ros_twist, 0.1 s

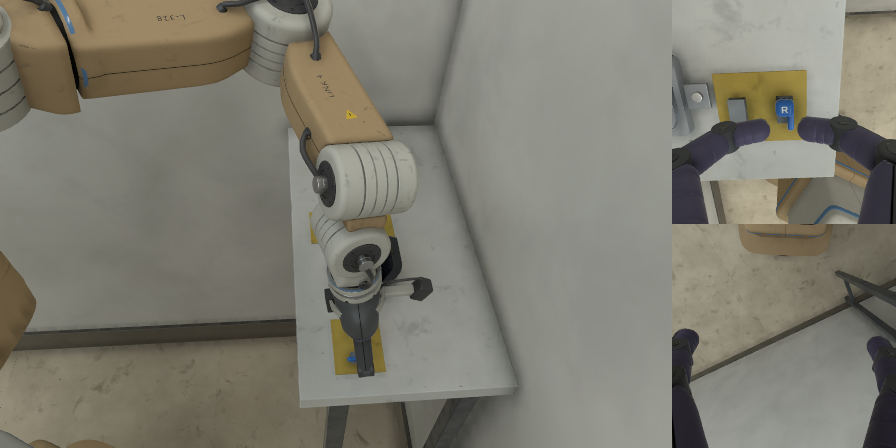R 284 1 330, 0 0 -100, 0 100 0, 126, tips 0 -74 146, 0 74 147. L 371 403 41, 12 7 -99, 51 -86 0, 19, tips 0 18 130, 0 -17 131. Base. Camera 460 62 688, -25 60 -76, 90 43 5

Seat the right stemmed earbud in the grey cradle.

right_twist: {linear: {x: 0.000, y: 0.000, z: 0.000}, angular: {x: 0.00, y: 0.00, z: 0.00}}
right_gripper: {position: 0.126}
right_thumb: {thumb_x: 0.000, thumb_y: 0.000, thumb_z: 0.000}
right_index: {index_x: 0.000, index_y: 0.000, index_z: 0.000}
left_twist: {linear: {x: 0.011, y: 0.007, z: -0.070}, angular: {x: 0.00, y: 0.00, z: 0.00}}
left_gripper: {position: 0.019}
left_thumb: {thumb_x: 0.000, thumb_y: 0.000, thumb_z: 0.000}
left_index: {index_x: 0.000, index_y: 0.000, index_z: 0.000}
cmd_vel: {linear: {x: 0.000, y: 0.000}, angular: {z: 0.00}}
